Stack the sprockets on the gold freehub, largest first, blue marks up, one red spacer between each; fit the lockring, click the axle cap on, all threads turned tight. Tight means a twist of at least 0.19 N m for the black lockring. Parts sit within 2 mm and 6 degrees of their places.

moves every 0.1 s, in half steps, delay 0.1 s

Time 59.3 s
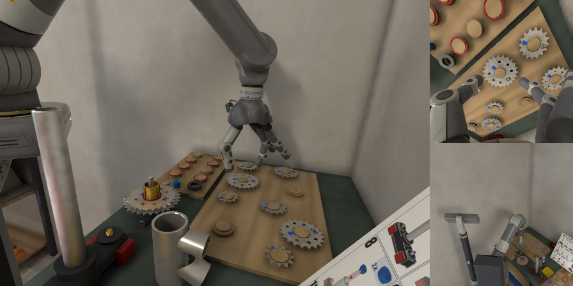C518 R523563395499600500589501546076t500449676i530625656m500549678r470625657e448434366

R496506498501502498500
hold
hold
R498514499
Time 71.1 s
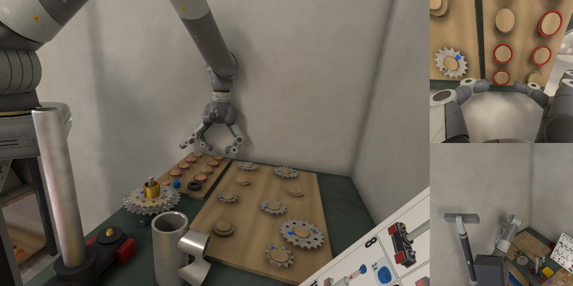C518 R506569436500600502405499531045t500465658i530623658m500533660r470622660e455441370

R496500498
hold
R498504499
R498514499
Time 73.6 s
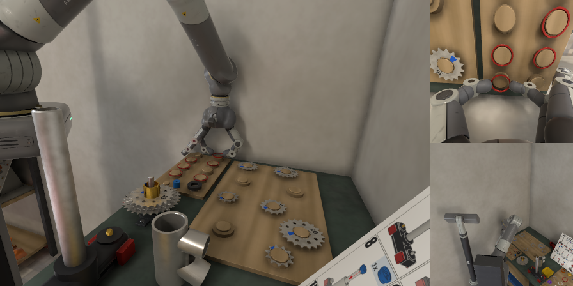C518 R505572435501600502405500532033t500470658i530612668m500525660r470616664e455441371

R468470440499530502500
R465476429499534502500i500506496r500499500
R463480428499536502500e461472466
R461482427502536501500e461474468
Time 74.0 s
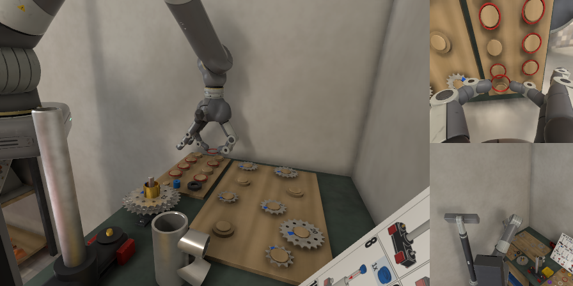C518 R499564423501600501414500551033t500470658i530612668m500525660r470612667e446432365

R462484426499534502500r500499501e459472474
R462482426499534502500e458472480
R461482427499534502500
R462482426499534502500
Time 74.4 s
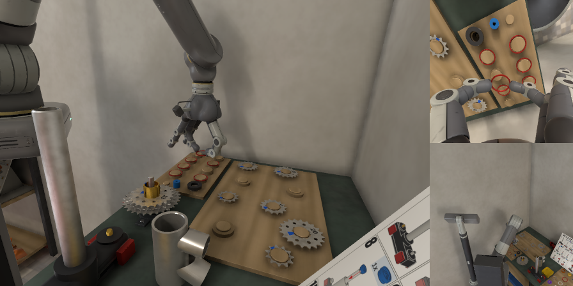C518 R491560407501600501431500572033t500470658i530615666m500525660r470611667e434424358

R462484426499536502500
R462484427499536502500
R462482427500534500500
R462482427500534500500
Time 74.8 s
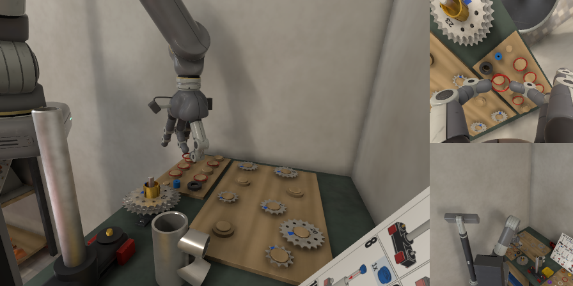C518 R483556391500600501453499588033t500470658i530615666m500525660r470611668e420417357

R462484427499534502500
R462484426499534502500
R462486426499536502500
R461492425499536502500
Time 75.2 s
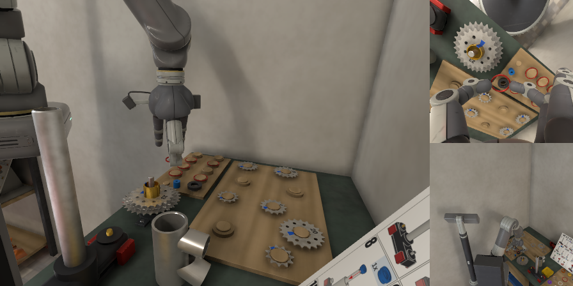C518 R475553375501600501478499598033t500470658i530615666m500525660r470611668e407411359

R462502430499534502500
R473522449499534502500
R484538471498530499500
R492538489498518499500
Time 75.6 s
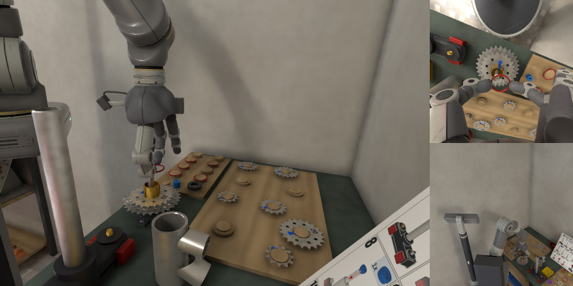C518 R468553361500600501505499600033t500470658i530615666m500525660r470611668e401410360

R495526497
R496514500
hold
R498500499
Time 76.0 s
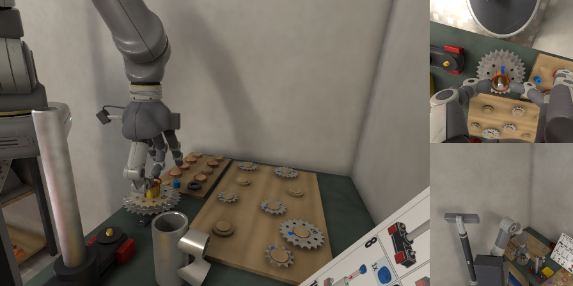C518 R467560359500600500514500599033t500470658i530615666m500525660r470611668e406411356

hold
R498500499502500501500
R496502498503500504500
R496504498503500504500
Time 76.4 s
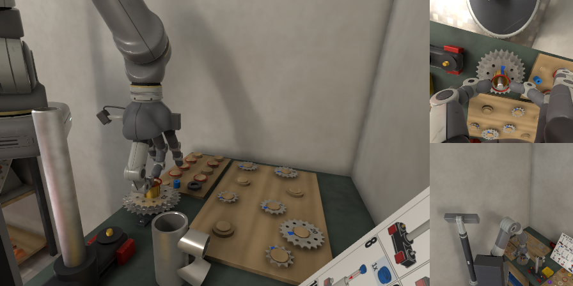C518 R467560360500600501513499599033t500470658i530615666m500525660r470611668e406412356

R496504498
R496504498
R496506498
R498506499
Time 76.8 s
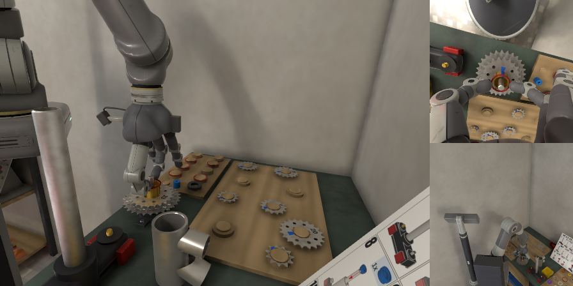C518 R467561359498600501513499599033t500470658i530615666m500525660r470611668e407412354

hold
hold
hold
R498510499500500496500
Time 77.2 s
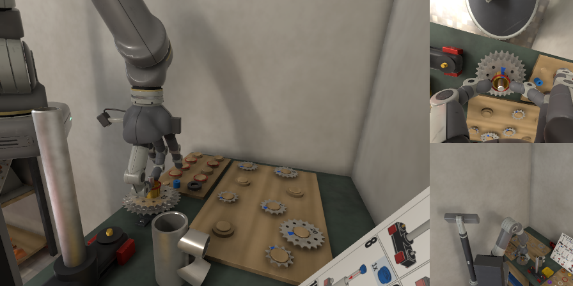C518 R467561359498600501513499599033t500470658i530615666m500525660r470611668e407413354

R496520498498500490500
R496524500
R496522500
R498514499
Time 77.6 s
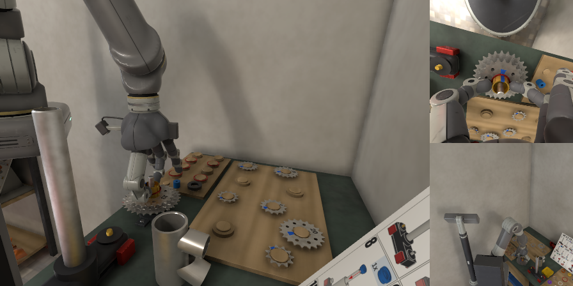C518 R467565360503600501513499599032t500470658i530615666m500525660r470611668e409413353

R498506499t500501500
Ri500501500m500499500
Rt500499500m500501500
Rt500498500m500503500
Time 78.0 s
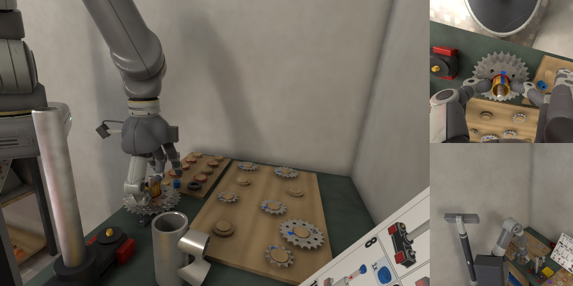C518 R467567359502600501513499599032t500470658i530614666m500525660r470611668e411414353

Rt500496500i500499501m500504500
Rt500495500i500498502m500506500r500501499
Rt500497500i500505496r500507495
Rt500499500i500508494r500510492
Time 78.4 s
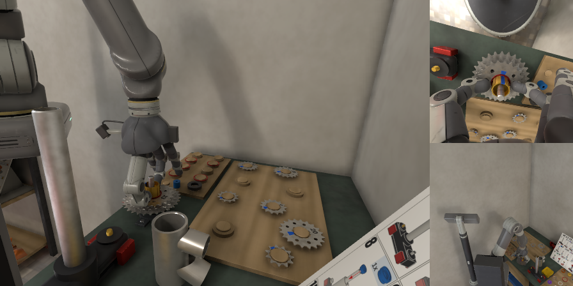C518 R467567359503600501513499599041t500466658i530614666m500530661r470611668e411414353

R498498499t500497502i500506495m500506503r500510492
R498484499t500493509i500505495m500512513r500507494
R498462499500502500500t500490513i500505496m500509511r500505496
R497438496500514500500m500506507
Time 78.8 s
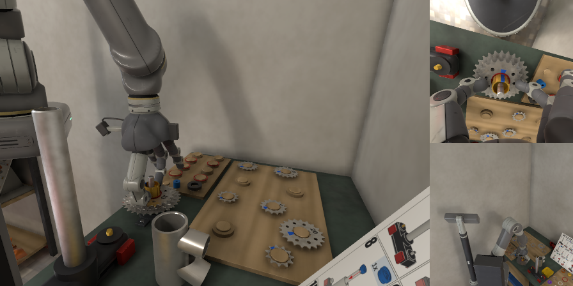C518 R467564359503600501514499599057t500461663i530621660m500541669r470622659e409413353

R506424497502526501500m500501502
R540440489502532501500t500496503e493498505
R577468479502534501500t500499500
R598494473501534503500t500501499
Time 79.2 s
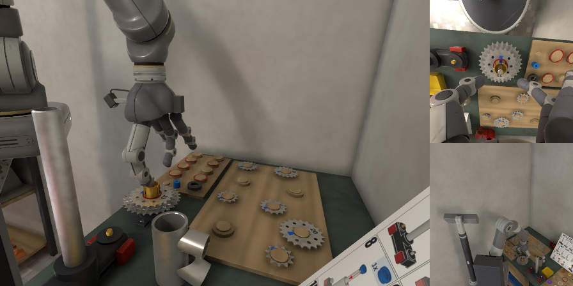C518 R473550358503600500533499594068t500453673i530625657m500544673r470624657e400409361

R602512475501532503500
R601520476500532500500
R600522474500532500500
R601522472500532500500
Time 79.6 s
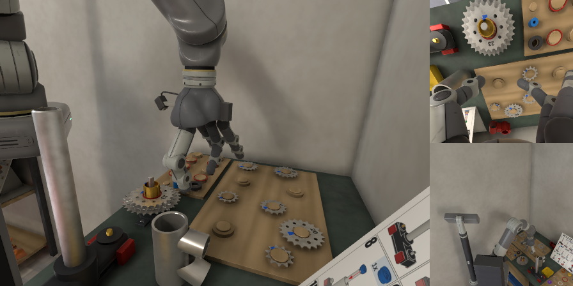C518 R496552352501600501556499583066t500455672i530625657m500543673r470624657e416417349

R602522475499532497500
R602522475499532497500
R602522475498532499500
R602524475498532499500
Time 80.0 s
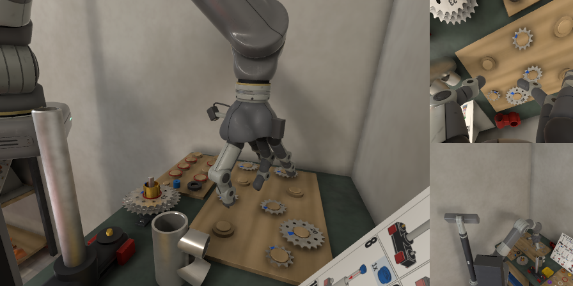C518 R519557347500600501574499567065t500455671i530625657m500543673r470624657e434429344

R599524476499532497500
R589522477499532497500e571576499
R574524480499532497500
R550530488499526497500
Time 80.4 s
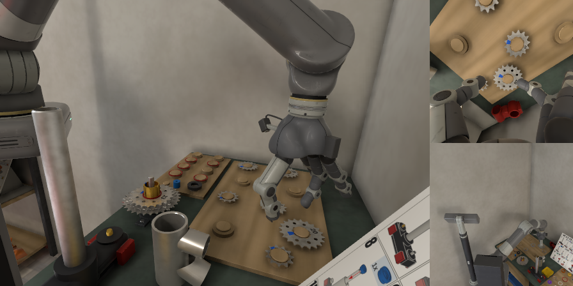C518 R540562341500600500589500546065t500455671i530625657m500543673r470624657e450444344

R524532493498520499500
R508522498
R501508498501504498500
hold
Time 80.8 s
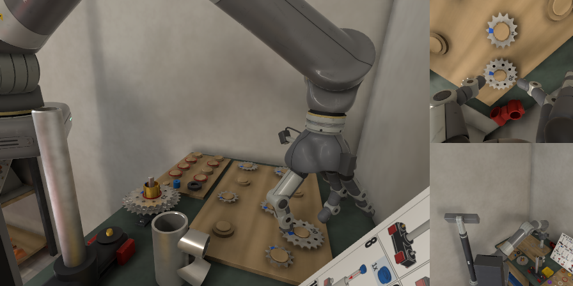C518 R545567340499600500594501534065t500455671i530625657m500543673r470624657e456452344

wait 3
R497502501
hold
hold
R496500500
hold
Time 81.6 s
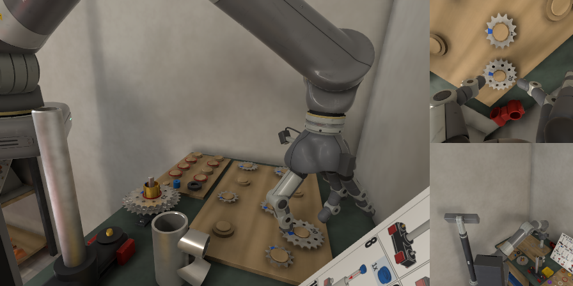C518 R545567340500600500594500534065t500455671i530625657m500543673r470624657e456452344

hold
R497514501
R496526500
R496526500
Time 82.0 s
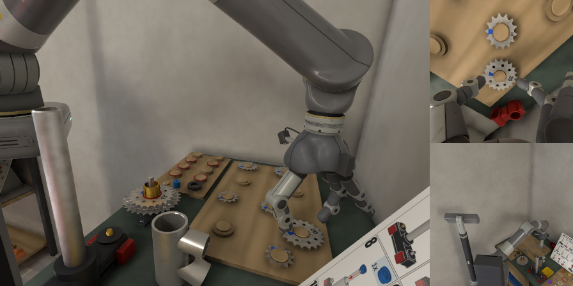C518 R545568340500600500594500534065t500455671i530625657m500543673r470624657e456452344

R498518499
R498510499
R497508501
Rt500502496
